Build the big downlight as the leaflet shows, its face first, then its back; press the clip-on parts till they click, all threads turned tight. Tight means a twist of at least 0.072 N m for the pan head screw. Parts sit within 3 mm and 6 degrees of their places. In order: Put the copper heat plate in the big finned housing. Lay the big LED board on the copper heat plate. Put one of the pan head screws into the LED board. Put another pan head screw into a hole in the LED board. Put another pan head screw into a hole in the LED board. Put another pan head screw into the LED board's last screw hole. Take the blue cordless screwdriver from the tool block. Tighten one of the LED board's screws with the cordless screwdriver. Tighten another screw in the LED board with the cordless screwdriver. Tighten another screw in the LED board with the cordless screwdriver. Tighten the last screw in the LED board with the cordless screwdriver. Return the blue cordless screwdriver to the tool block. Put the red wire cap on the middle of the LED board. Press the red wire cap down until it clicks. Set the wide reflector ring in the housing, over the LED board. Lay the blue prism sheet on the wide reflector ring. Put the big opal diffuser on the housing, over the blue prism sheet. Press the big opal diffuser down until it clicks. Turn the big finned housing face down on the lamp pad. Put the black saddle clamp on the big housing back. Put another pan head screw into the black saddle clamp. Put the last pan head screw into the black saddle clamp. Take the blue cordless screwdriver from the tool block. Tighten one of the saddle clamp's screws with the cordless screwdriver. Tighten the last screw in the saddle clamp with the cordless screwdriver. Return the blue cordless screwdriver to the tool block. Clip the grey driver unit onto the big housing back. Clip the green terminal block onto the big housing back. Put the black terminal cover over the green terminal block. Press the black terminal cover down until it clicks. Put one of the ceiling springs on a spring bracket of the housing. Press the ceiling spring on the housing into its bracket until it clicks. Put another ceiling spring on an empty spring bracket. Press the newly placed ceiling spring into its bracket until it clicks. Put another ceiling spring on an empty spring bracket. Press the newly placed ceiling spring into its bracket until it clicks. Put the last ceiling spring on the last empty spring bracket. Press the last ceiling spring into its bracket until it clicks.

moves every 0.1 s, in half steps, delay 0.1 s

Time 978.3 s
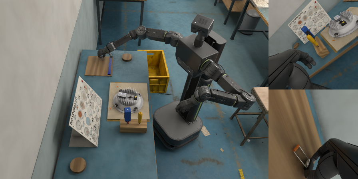C546 R436845678492588547401500484010t513522604i513551605m505536561r492534554l482533549e528773677 L592790483501600500599499511053t513493604i520428605m505428605r491466555l482468550e687764485

Rm500500497r500500498l501500498
Rt502514496r500500498l500500498
Ri502486495m500500497r500500498l500500498
hold
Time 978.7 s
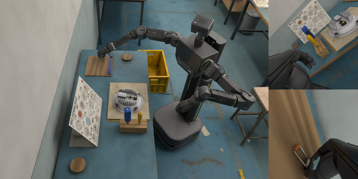C546 R436845678492588547401500484009t513522604i513552606m505537557r492533551l483533546e528773677 L592790483501600500599499511053t513493604i520428605m505428605r491466555l482468550e687764485

Rm500500497r500500498l500500498
R503496500
R503492500
R501484501m500501498r499501498l500501499e500486500
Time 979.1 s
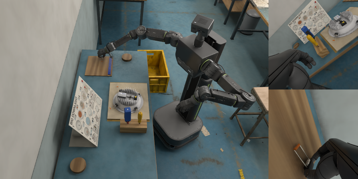C546 R436844678492588547401500484009t513522604i513552606m505537554r492533549l482533544e528772678 L592790483501600500599499511053t513493604i520428605m505428605r491466555l482468550e687764485

R501478501
R521474501500492500500
R558476501500476500500
R595478487500462500500
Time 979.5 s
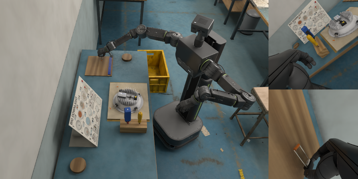C546 R438841678491588546402500482010t513522604i513552606m505538553r491534548l482534543e531769683 L592790483501600500599499511053t513493604i520428605m505428605r491466555l482468550e687764485

R617482464500454500500r500501499l500501499
R623484439499452499500
R619488421499452499500
R613490409499452499500
